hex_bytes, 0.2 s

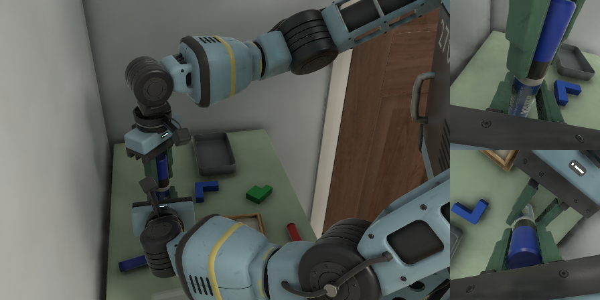R -131 541 694, 1 100 -1, -56 0 -83, 32. L -131 588 699, -15 25 96, 99 0 16, 30. Base. Camera 1405, 0 57 82, 100 1 0

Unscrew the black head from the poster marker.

7FB7F77FD8087FD2DDFFF800800800800800800FFF800800800
